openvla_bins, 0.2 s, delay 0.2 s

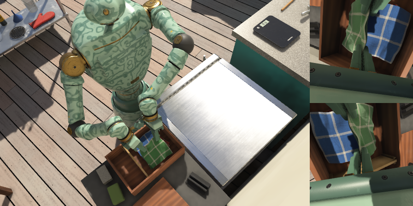R -55 216 1132, 53 56 63, 52 38 -77, 5. L 6 167 1154, 19 82 54, -53 -38 76, 3. Base. Camera 1177, -10 -48 -87

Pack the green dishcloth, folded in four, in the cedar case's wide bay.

124 126 136 135 123 130 8 124 126 136 134 123 130 0 128 128 128
